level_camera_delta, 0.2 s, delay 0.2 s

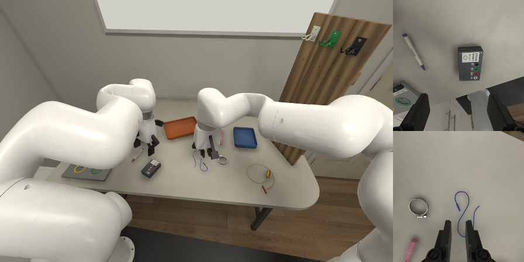R 41 528 445, 0 100 0, -97 0 -25, 19. L -223 514 454, -12 97 -20, 84 -1 -55, 76. Camera 1512, 0 68 74, 100 0 0

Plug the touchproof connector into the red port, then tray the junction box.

R499524502500461500500 L520530496497495502500
